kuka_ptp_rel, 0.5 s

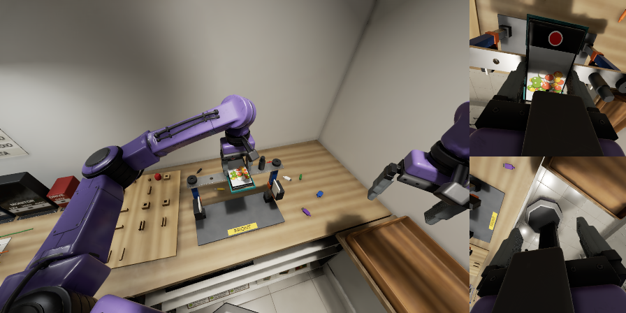R joints 156 63 47 115 80 120 -158, 407 -288 357, 0 0 -100, -34 -94 0, 94. L joints 88 31 107 94 -41 -134 140, 510 102 265, 0 0 -100, 47 -88 0, 70. Torso joints 825. Base. Camera 131 19 686, 71 17 -69, 23 -97 0

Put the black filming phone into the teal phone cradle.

L: PTP_REL {A1 -0.83, A2 0.21, A3 -0.12, A4 0.49, A5 -1.25, A6 0.91, A7 -0.52}
L: GRIP(60.4)
